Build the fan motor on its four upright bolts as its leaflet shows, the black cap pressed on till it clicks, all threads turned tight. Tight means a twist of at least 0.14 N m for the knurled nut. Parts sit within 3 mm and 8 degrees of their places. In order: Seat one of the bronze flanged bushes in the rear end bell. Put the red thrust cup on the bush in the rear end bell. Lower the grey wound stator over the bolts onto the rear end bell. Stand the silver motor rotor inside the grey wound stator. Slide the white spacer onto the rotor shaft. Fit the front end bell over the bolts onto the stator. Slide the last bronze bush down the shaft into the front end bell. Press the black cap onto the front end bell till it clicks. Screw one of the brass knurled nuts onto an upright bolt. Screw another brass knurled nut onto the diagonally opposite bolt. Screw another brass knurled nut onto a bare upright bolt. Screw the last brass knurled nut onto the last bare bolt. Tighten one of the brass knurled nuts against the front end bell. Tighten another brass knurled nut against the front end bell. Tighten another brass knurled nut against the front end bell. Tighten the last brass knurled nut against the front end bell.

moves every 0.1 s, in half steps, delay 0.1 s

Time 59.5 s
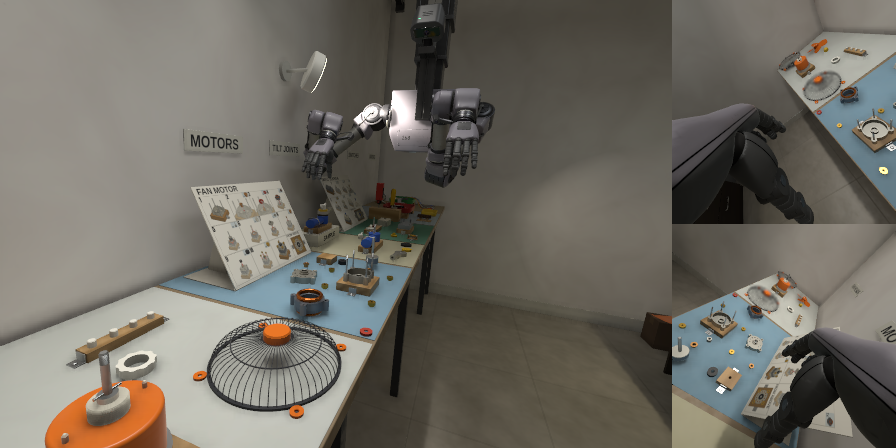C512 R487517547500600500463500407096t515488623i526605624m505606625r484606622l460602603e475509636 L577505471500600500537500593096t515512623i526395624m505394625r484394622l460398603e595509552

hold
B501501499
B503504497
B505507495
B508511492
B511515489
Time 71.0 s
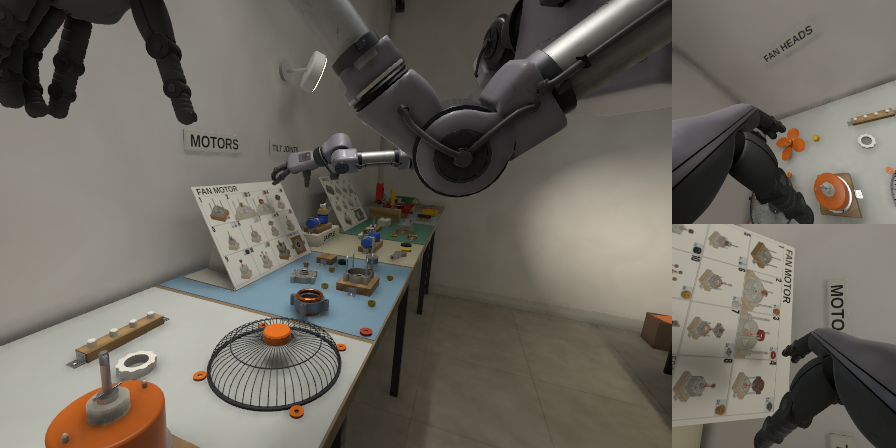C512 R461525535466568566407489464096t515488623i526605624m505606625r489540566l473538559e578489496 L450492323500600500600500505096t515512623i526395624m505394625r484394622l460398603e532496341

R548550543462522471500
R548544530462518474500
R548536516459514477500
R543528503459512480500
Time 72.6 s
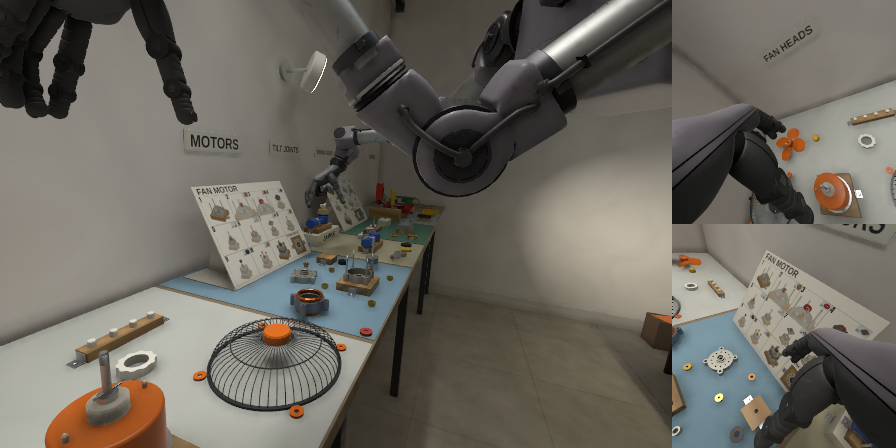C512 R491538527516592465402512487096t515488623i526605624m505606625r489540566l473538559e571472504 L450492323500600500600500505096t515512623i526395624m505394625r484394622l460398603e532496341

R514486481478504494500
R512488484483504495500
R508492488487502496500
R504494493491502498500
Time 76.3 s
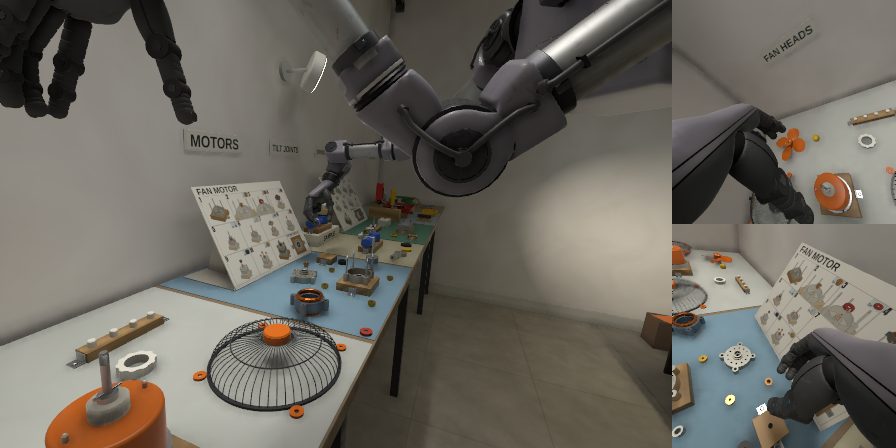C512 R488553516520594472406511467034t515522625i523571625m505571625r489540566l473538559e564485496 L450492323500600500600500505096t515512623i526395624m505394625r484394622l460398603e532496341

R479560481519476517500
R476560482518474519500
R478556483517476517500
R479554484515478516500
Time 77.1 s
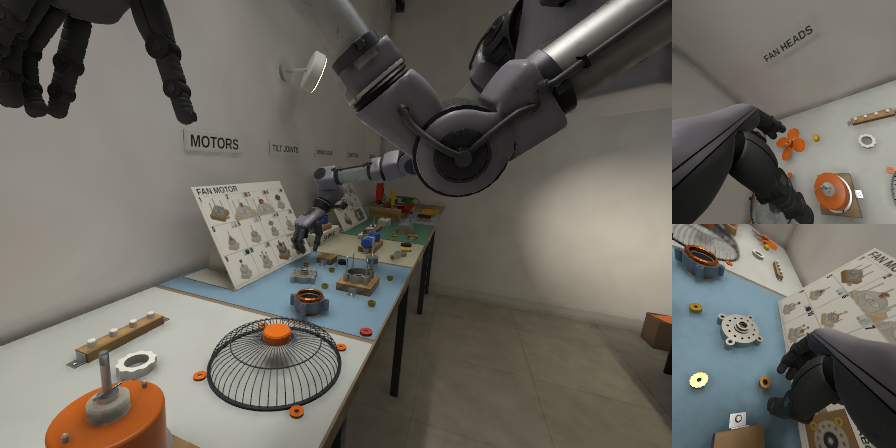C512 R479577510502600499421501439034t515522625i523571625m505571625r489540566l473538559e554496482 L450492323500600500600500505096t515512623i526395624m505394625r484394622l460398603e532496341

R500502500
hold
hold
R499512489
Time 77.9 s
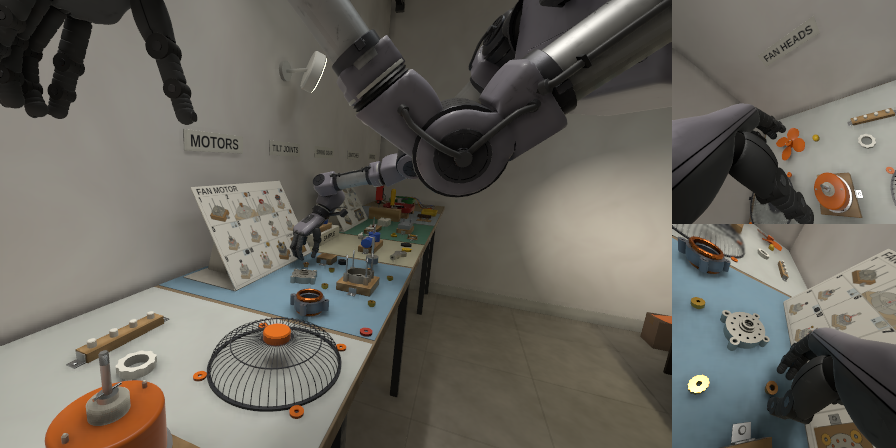C512 R478582506500600500422500438034t515522625i523571625m505571625r489540566l473538559e552498480 L450492323500600500600500505096t515512623i526395624m505394625r484394622l460398603e532496341

R499526499t500507499i500498500m500498500r500500499l500500499
R500516500t499500500i500499500m500499500r500501500l500499500
Rt499500500
Rt500506499i500496499m500496499r500500499l500500499
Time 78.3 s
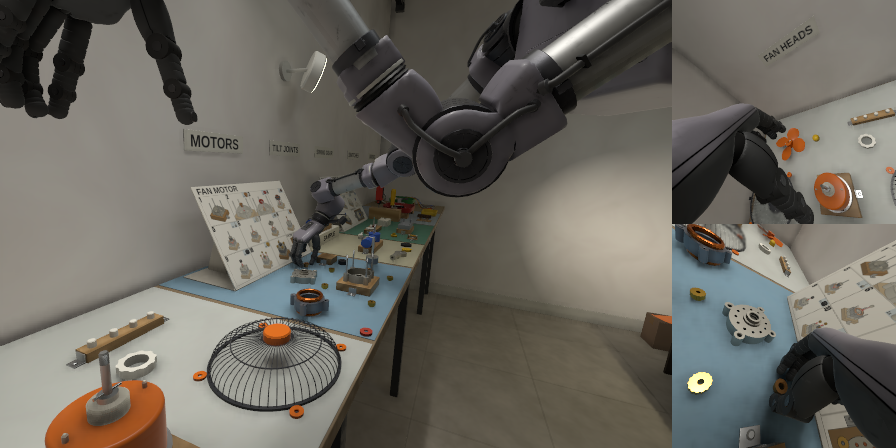C512 R478587505500600500421500438027t515527624i523570625m505570625r489540566l473538559e545497477 L450492323500600500600500505096t515512623i526395624m505394625r484394622l460398603e532496341

Rt500500501i500499500m500499500r500499500l500501500
Rt500502500i500496500m500496500
Rt500502501m500496501r500500501l500500501
Rt500504500i500496500
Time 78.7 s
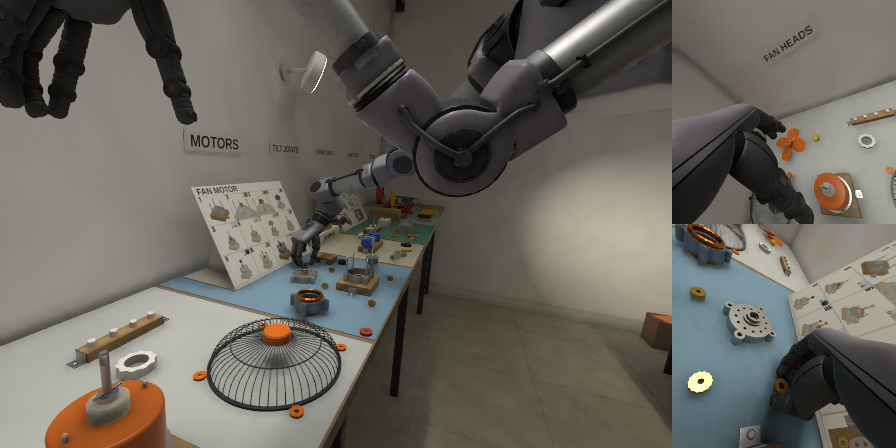C512 R478587505500600500421500438024t515528624i522568625m505567625r489540566l473538559e545497476 L450492323500600500600500505096t515512623i526395624m505394625r484394622l460398603e532496341

Rt500504500i500496500m500495500
Rt500505500i500496500m500495500
Ri500496500m500495500
Rt500501500i500499500m500499500
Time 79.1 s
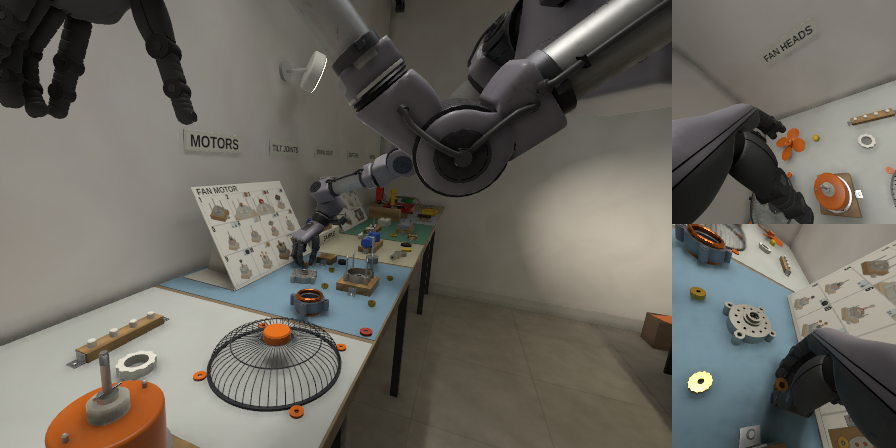C512 R478587505500600500421500438016t515532625i522563625m505562626r489540566l473538559e546497477 L450492323500600500600500505096t515512623i526395624m505394625r484394622l460398603e532496341

Rt501507497i500498499m500497498r500500499l500500499
Rt502514495i500495498m500494497r500500497l500500497
Rt502518494i499492498m500492496
Ri499492497r500500497
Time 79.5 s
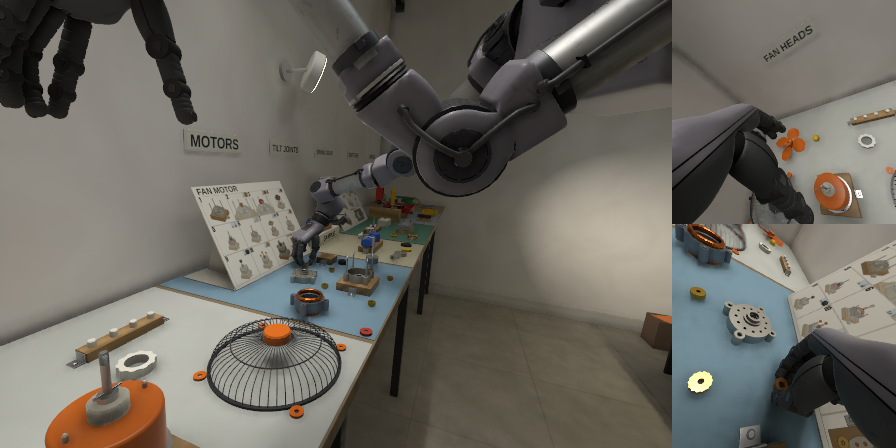C512 R478587505500600500421500438013t515534624i522563625m505561625r489540565l473538558e546497477 L450492323500600500600500505096t515512623i526395624m505394625r484394622l460398603e532496341

Rt501515495i499491497m500492496r500500497l500500498
Rr500500497l500500498
Rm500492497r500500497l500500498
R500496500r500500497l500500498
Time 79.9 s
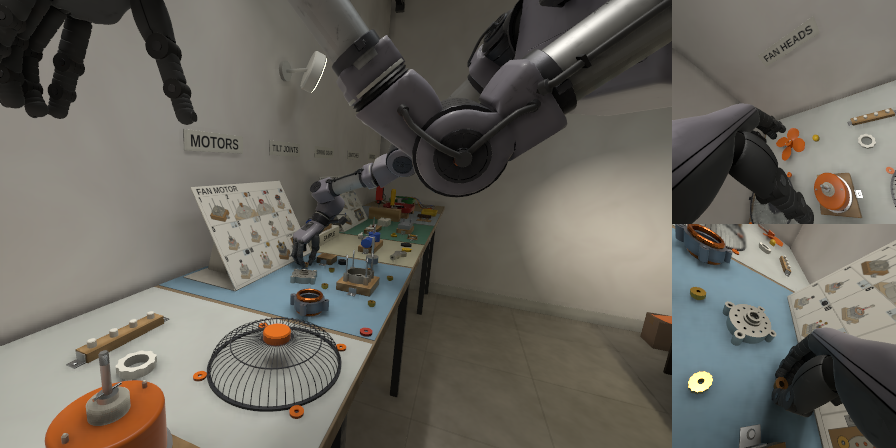C512 R478587505500600500421500438012t515534624i522562625m505560625r489540561l473538555e546497477 L450492323500600500600500505096t515512623i526395624m505394625r484394622l460398603e532496341

R501482499
R507466495500498500500r500501498l500501498
R526460480500494500500
R542460462500490500500
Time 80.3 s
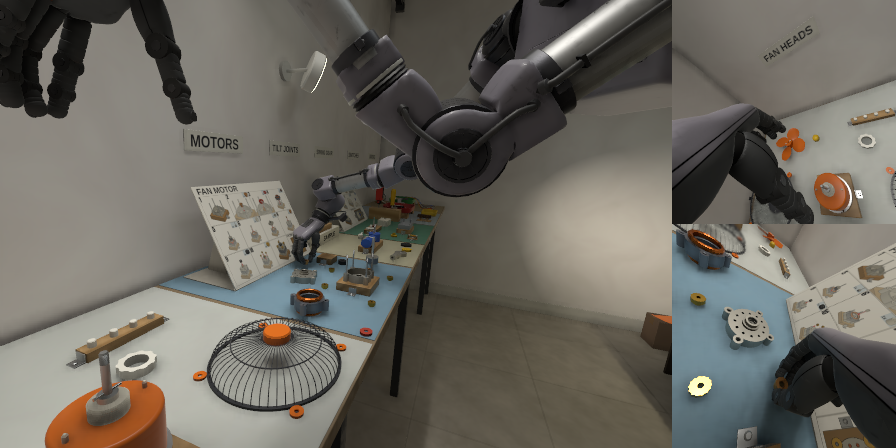C512 R478583505500600500422500438012t515535624i522562625m505561625r489540558l473538553e553499479 L450492323500600500600500505096t515512623i526395624m505394625r484394622l460398603e532496341

R558462447500488500500r500501499l500501499
R566458438499486501500
R571454435497484500500
R571454435499484499500t502515495r500501499l500501499
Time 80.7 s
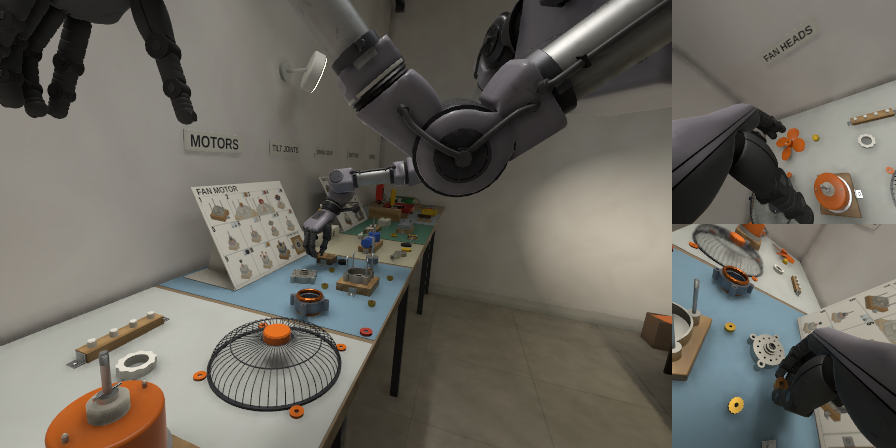C512 R489574495500600501427500431012t515535624i522562625m505560625r488542557l472539552e577498488 L450492323500600500600500505096t515512623i526395624m505394625r484394622l460398603e532496341

R570456437499484499500
R570458437497484500500
R569460438499484501500
R567464437500486500500
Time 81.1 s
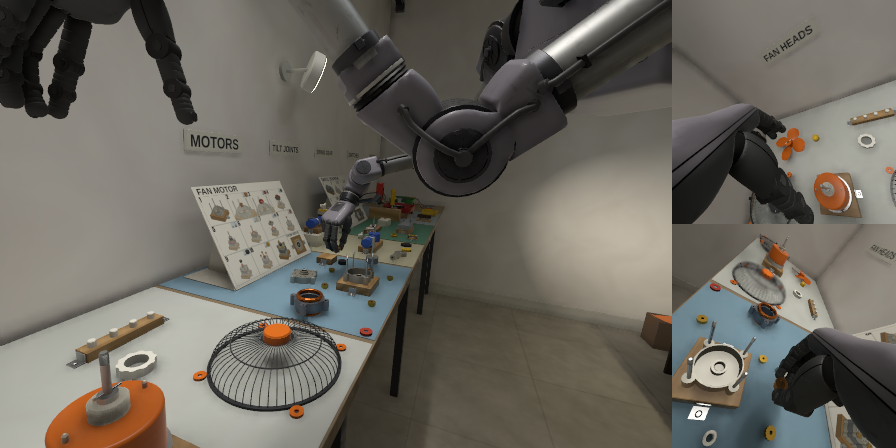C512 R505565481500600501436501423012t515535624i522562625m505560625r488543556l472540551e592482500 L450492323500600500600500505096t515512623i526395624m505394625r484394622l460398603e532496341

R558476444499488499500
R542490459497490500500
R526508477497494500500
R511524491
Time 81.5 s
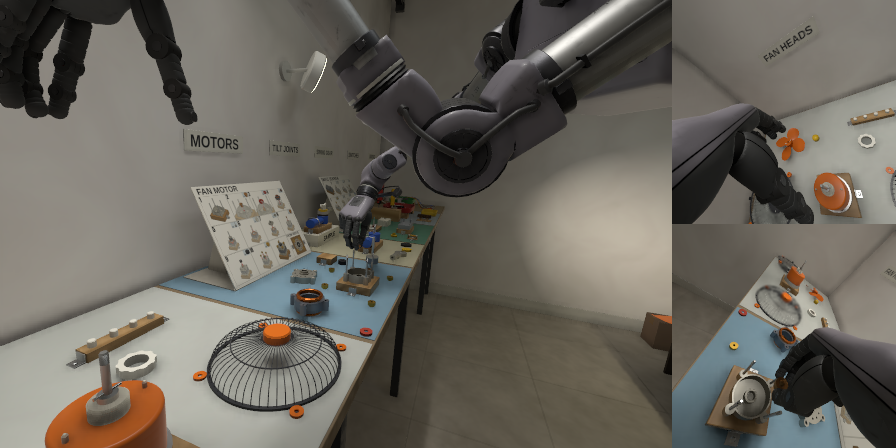C512 R517560470500600501443500418012t515535624i522562625m505560625r488543556l472540551e591462509 L450492323500600500600500505096t515512623i526395624m505394625r484394622l460398603e532496341

R503536497
R500544500
R500544500
R500542500
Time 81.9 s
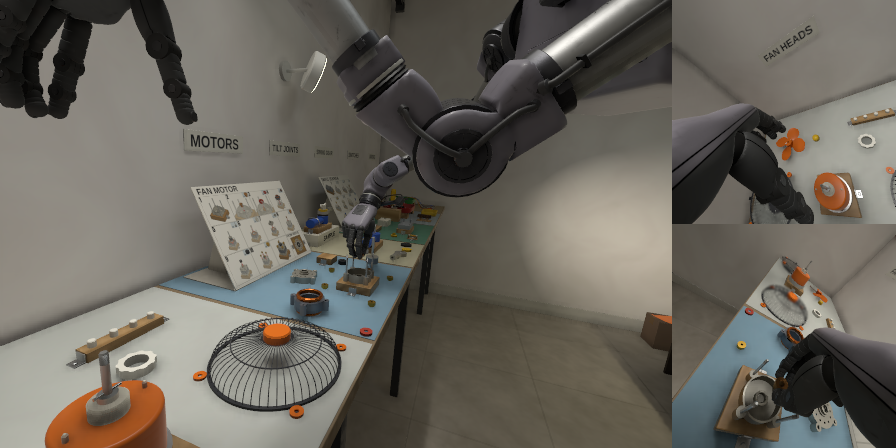C512 R519565467500600499444500417012t515535624i522562625m505560625r488543556l472540551e599477502 L450492323500600500600500505096t515512623i526395624m505394625r484394622l460398603e532496341

R500528500
hold
hold
hold
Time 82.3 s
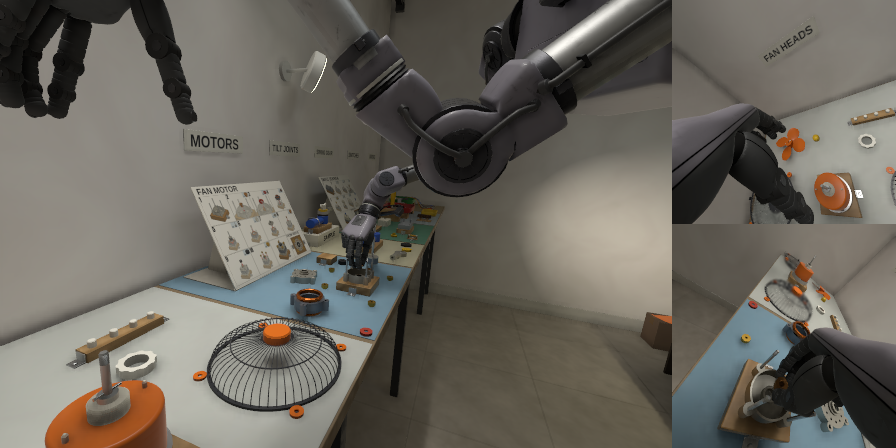C512 R519573467500600499444500417012t515535624i522562625m505560625r488543556l472540551e602487496 L450492323500600500600500505096t515512623i526395624m505394625r484394622l460398603e532496341

hold
R500512503500498500500
R500524506
R500524503499500501500
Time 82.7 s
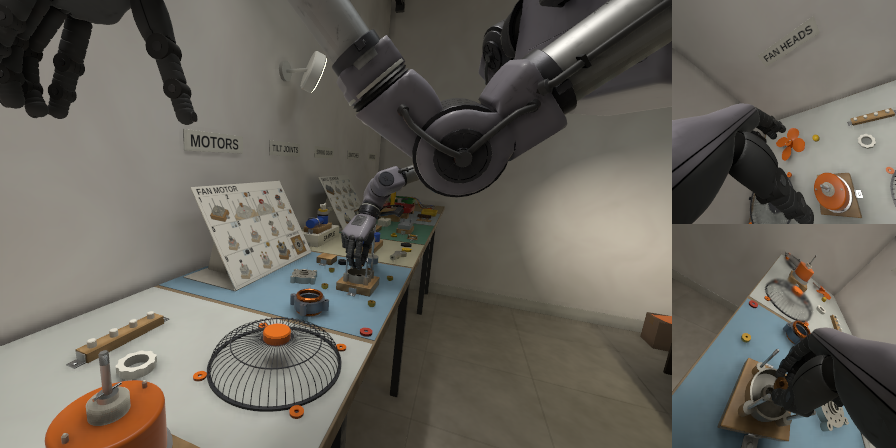C512 R519574468500600500445500417012t515535624i522562625m505560625r488543556l472540551e602488496 L450492323500600500600500505096t515512623i526395624m505394625r484394622l460398603e532496341

R501518501
R500514500
R500512500
R500508500
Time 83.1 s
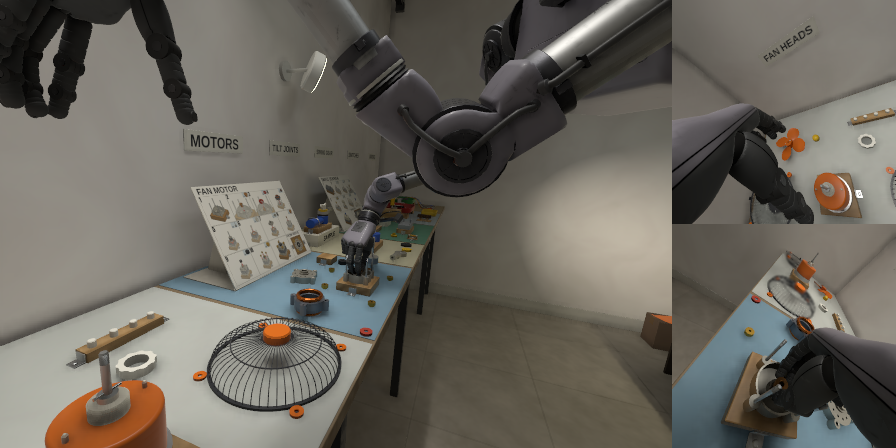C512 R519578468499600499445499417012t515535624i522562625m505560625r488543556l472540551e602492492 L450492323500600500600500505096t515512623i526395624m505394625r484394622l460398603e532496341

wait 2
Rt502511496i499493498m500495498
Rt500504499i500498499m500498499
Rt500499500i500501500m500501500
hold
Ri500501500m500501500
Rt500499500i500501500m500501500
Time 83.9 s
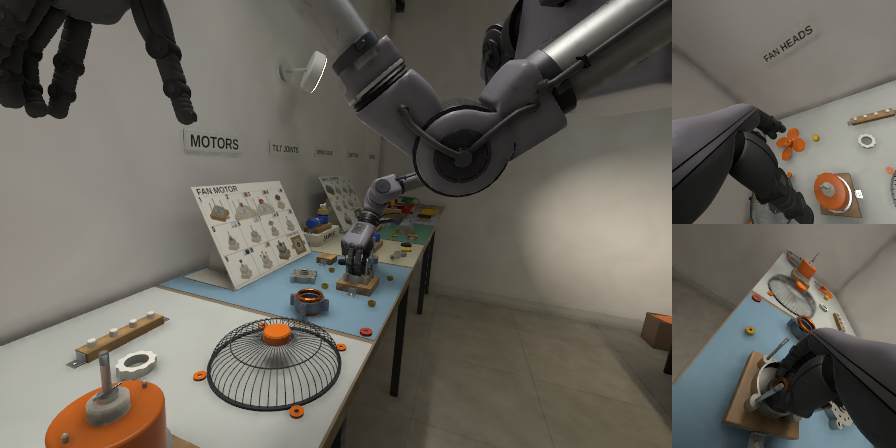C512 R519579468499600499445499417015t515533624i522564625m505561624r488543556l472540551e602493492 L450492323500600500600500505096t515512623i526395624m505394625r484394622l460398603e532496341

Rt500497500i500503500m500504501
Rt500496500i500504500m500505501
Rt500497500i500502500
Rt500499500i500499500m500505501
R500498497
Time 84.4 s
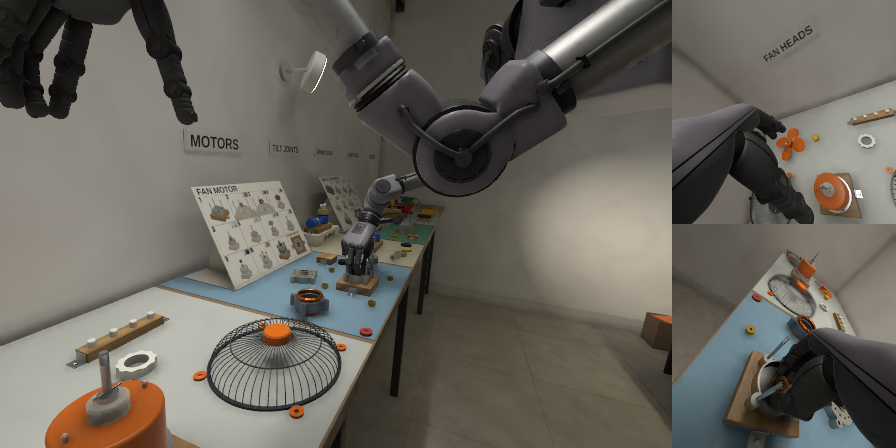C512 R519579468499600499445499417022t515529624i522568625m505564625r488543556l472540551e602493492 L450492324500600500600500505096t515512623i526395624m505394625r484394622l460398603e532496341

R500488497496500502500i500498500
R500480497493500505500
R500484500t500499500m500499500r500499504l500499503
Ri500501500r500499505l501498505
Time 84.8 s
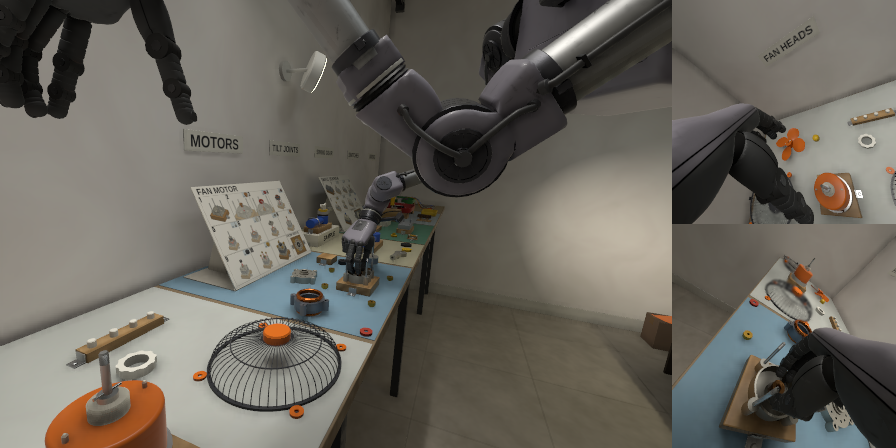C512 R519576468497600496445495417022t515529624i522565625m505568625r488543556l472540551e602489494 L450492323500600500600500505096t515512623i526395624m505394625r484394622l460398603e532496341

R500500497t500498500r500499505l501498506
Rt500501500i500499500m500498500r500498507l500499506
Rt500504500i500496500m500495500
Rm500495500l500500502
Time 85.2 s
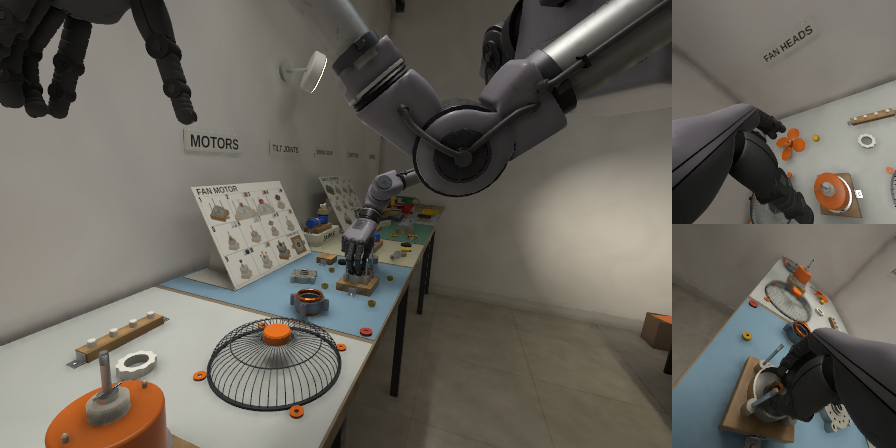C512 R519576468497600496445495417022t515528624i522565625m505565625r489540564l473538558e602489495 L450492323500600500600500505096t515512623i526395624m505394625r484394622l460398603e532496341

Rt500504500i500496500m500495500
Rt500504500i500496500m500495500
Ri500496500m500495500
Rt500504500i500496500
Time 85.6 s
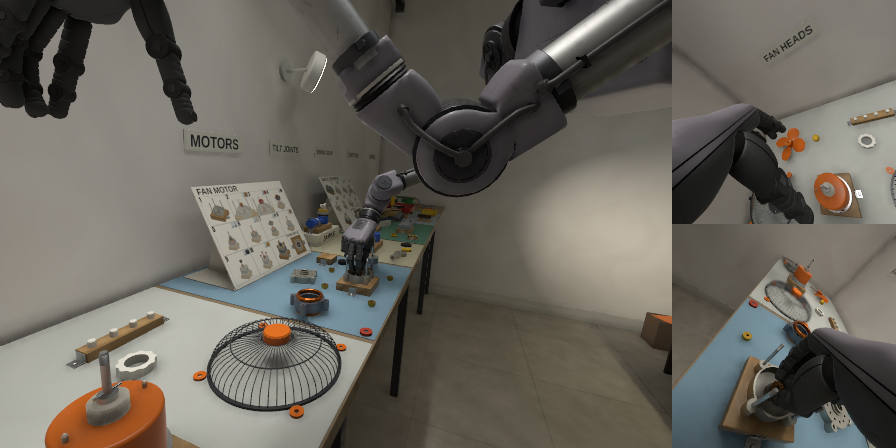C512 R519576467497600496445495417011t515534624i522560625m505559626r489540566l473538559e602489495 L450492323500600500600500505096t515512623i526395624m505394625r484394622l460398603e532496341

Rt501503499i500499500m500498499
Rt501512496i500495498m500494496r500501498l500500498
Rt502513495i500495498m500492496r500500497
Rt501512495i500494498m500492496r500500497l500500497
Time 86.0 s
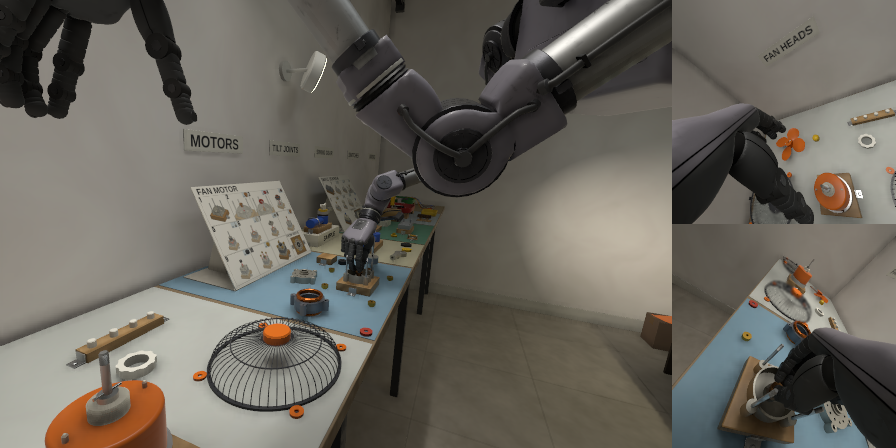C512 R519576467497600496445495417000t516541622i521555624m505555624r489540565l473538558e602489495 L450492323500600500600500505096t515512623i526395624m505394625r484394622l460398603e532496341

Rt501509496i500495498m500495498r500500497
Rt501509496i500494497m500496498r500500497l500500498
Rt499492504i500502502m500505503r500500504l500500503
Rt500497501i500500501m500502501r500500504l500500503
Rt501507498i500495499m500497499r500501501l500501500
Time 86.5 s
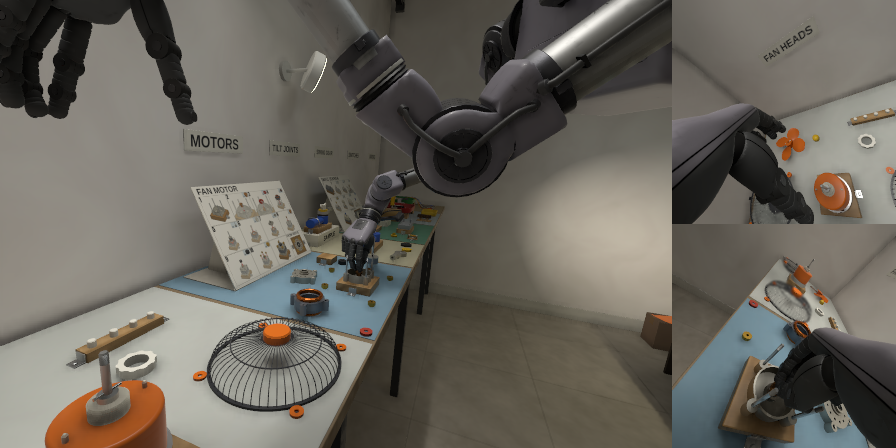C512 R519576467497600496445495417000t516544621i521555624m505552623r489540562l473538556e602489495 L450492323500600500600500505096t515512623i526395624m505394625r484394622l460398603e532496341

Rt500495502i500501500m500503501r500500501l500500501
Rm500504502
hold
R501502501
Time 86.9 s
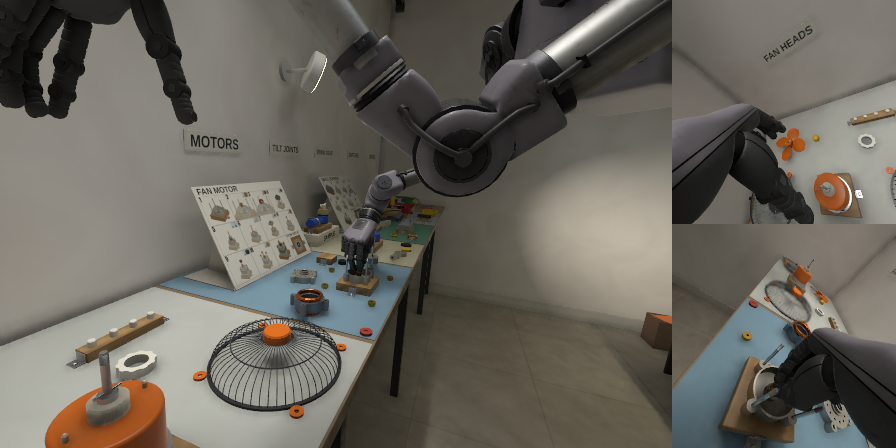C512 R519576467497600496445495417000t515542623i521555625m505554624r489540565l473538558e602489495 L450492323500600500600500505096t515512623i526395624m505394625r484394622l460398603e532496341

R505504507500496500500t499496501
R508508512500492500500
R508514512500494500500
R507522507t500501500m500499500
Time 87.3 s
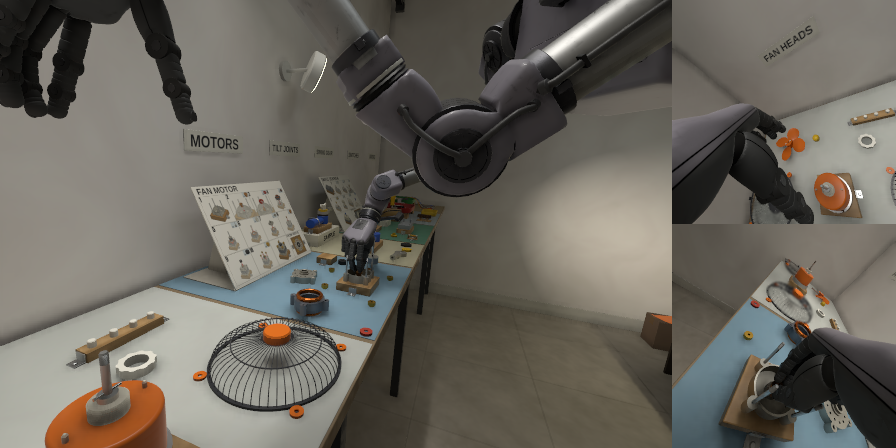C512 R519576468497600496446495416005t515537624i521557625m505557625r489540566l473538559e601488495 L450492323500600500600500505096t515512623i526395624m505394625r484394622l460398603e532496341

R510528504t500501500i500498500
R513530504
R517536508
R519542509m500501502
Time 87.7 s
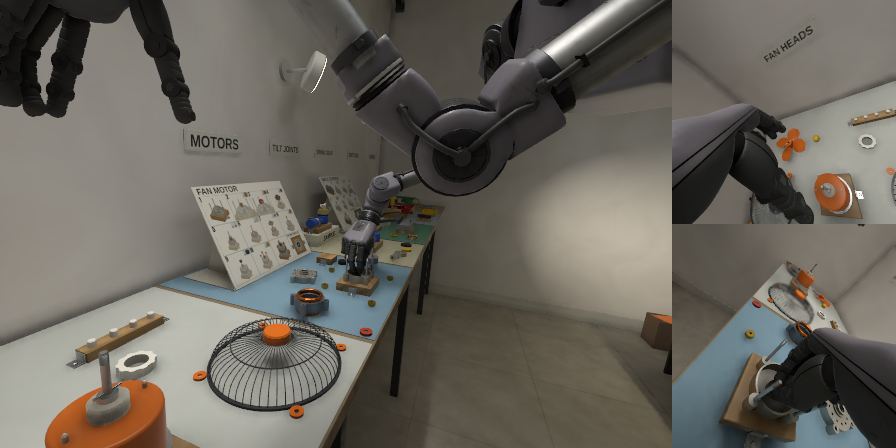C512 R519577468496600494448493415004t515537625i521556625m505555623r489540566l473538559e601489494 L450492323500600500600500505096t515512623i526395624m505394625r484394622l460398603e532496341

R520544510504500496500m500501503
Rt500502499m500502504
Ri500502501
Rt501503499m500503505
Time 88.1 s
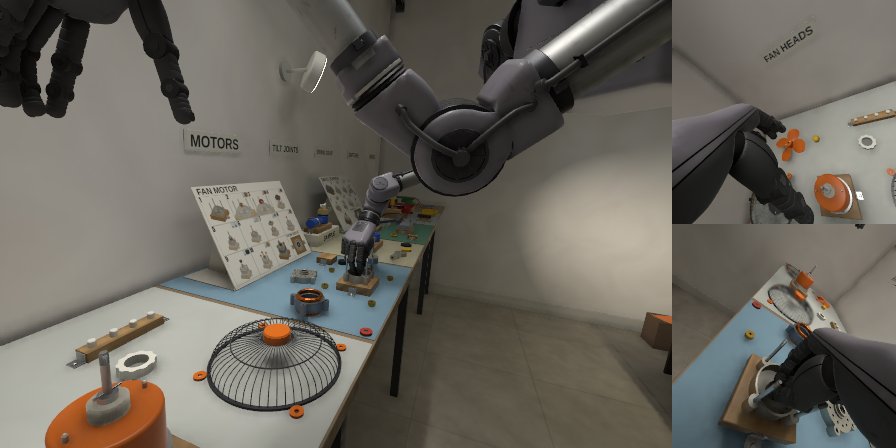C512 R519577468496600493449492415004t515536625i521555624m505554623r489540566l473538559e601490494 L450492324500600500600500505096t515512623i526395624m505394625r484394622l460398603e532496341

Ri500503502m500504505
Rt501504499m500505506
Ri500504502
R505502497500500500500m500506506 L505502497
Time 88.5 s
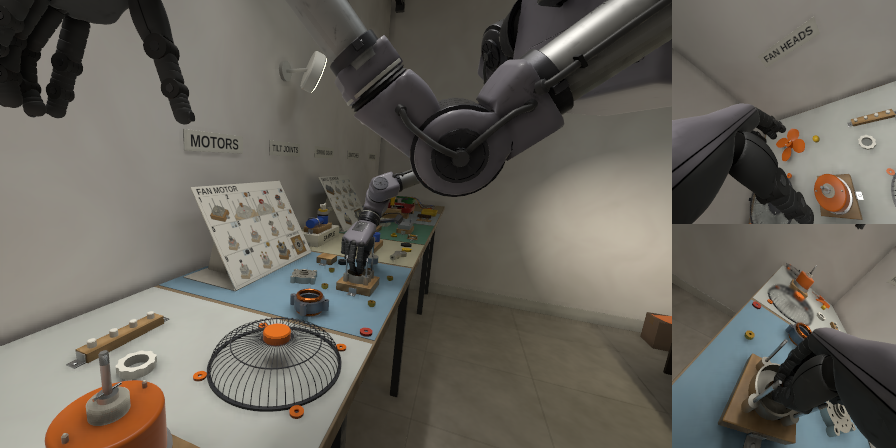C512 R519577468496600493449492415004t515536625i521555625m505554623r489540566l473538559e601490494 L450492324500600500600500505096t515512623i526395624m505394625r484394622l460398603e532496341

Rt500504499m500506506
R504508496t500502499i500501500
Rt500501500i500499499m500501500
Rt500501500
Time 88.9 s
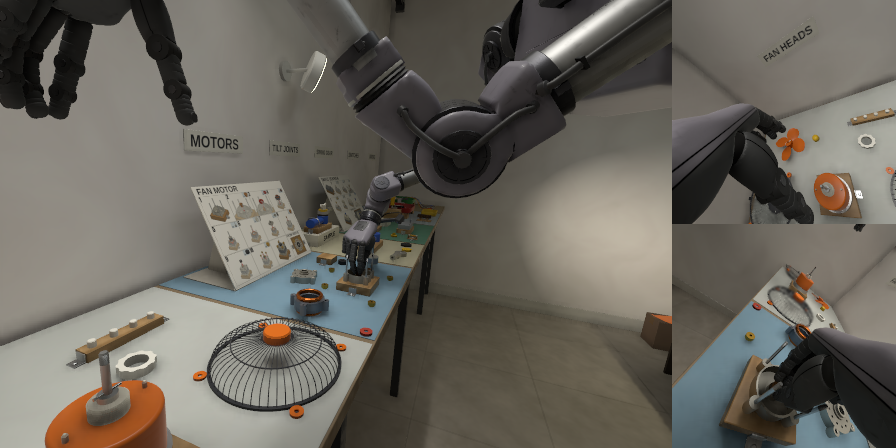C512 R520577468495600493449491415005t515538624i521558626m505558628r489540566l473538559e601489495 L450492324500600500600500505096t515512623i526395624m505394625r484394622l460398603e532496341

R503504500t500501500m500500499 L500502500
Rt500501500i500499500
R501500499m500499499
R502492504503500497500m500498499
R502478510504502496500t500501500m500498499
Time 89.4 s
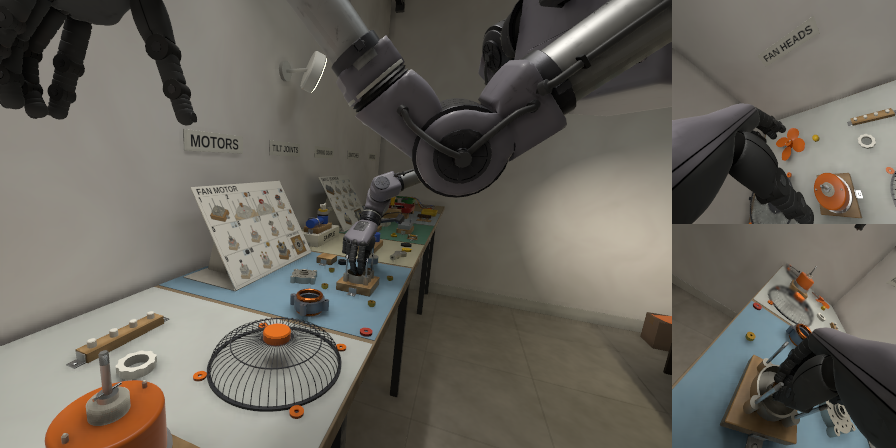C512 R520577468495600493449492415005t515538624i521557625m505558627r489540566l473538559e601488495 L450492323500600500600500505096t515512623i526395624m505394625r484394622l460398603e532496341

R502454510504502496500t500499500
R500430506
R499430501
R499448499
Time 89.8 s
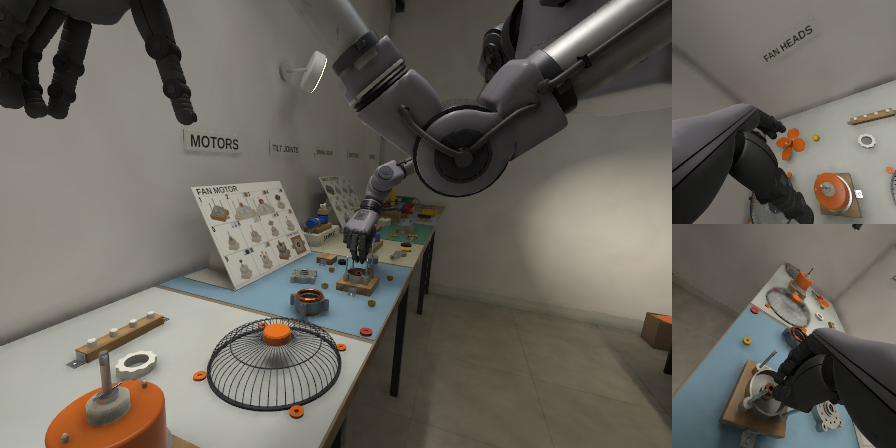C512 R520567469498600496448496415004t515538624i521556625m505557626r489540566l473538559e597473504 L450492323500600500600500505096t515512623i526395624m505394625r484394622l460398603e532496341

R500470497
hold
hold
hold
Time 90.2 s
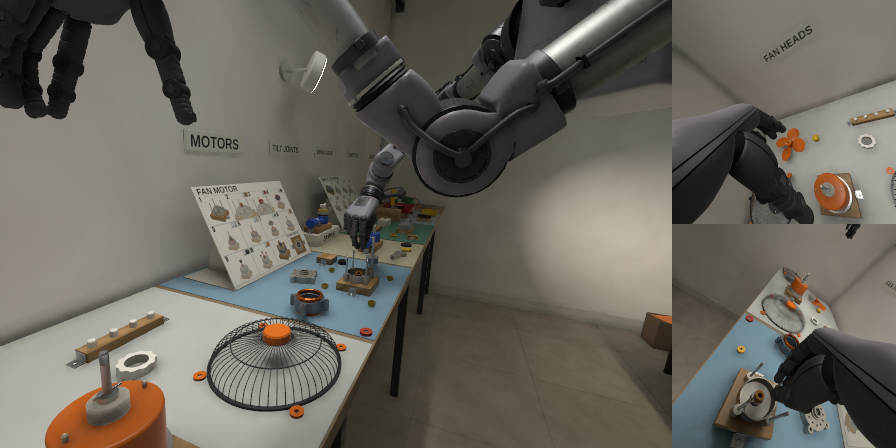C512 R520559469498600496448496415004t515537624i521556625m505556626r489540566l473538559e585454511 L450492323500600500600500505096t515512623i526395624m505394625r484394622l460398603e532496341

R499516501499500501500
R496532502
R499550499
R497556500
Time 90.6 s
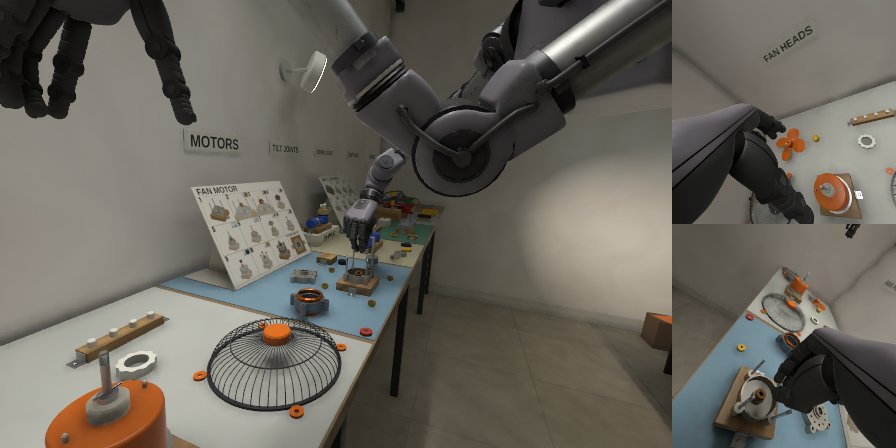C512 R520563469497600495448495415004t515537624i521556625m505556626r489540566l473538559e593465508 L450492323500600500600500505096t515512623i526395624m505394625r484394622l460398603e532496341

R500550500 L500500500
R500542500
R500532500
R500526500
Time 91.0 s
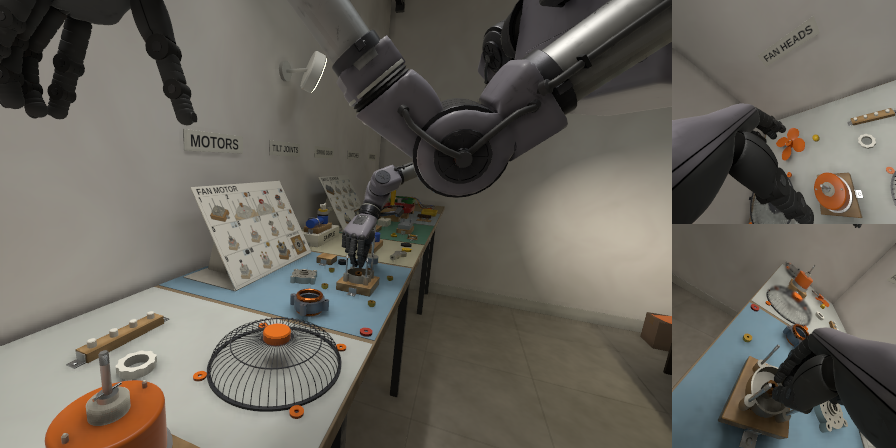C512 R520574469498600495448494415004t515537624i521556625m505556626r489540566l473538559e600485498 L450492323500600500600500505096t515512623i526395624m505394625r484394622l460398603e532496341

R503522500
R504520501
R510526504i500501500
R512532505i500502501m500503502
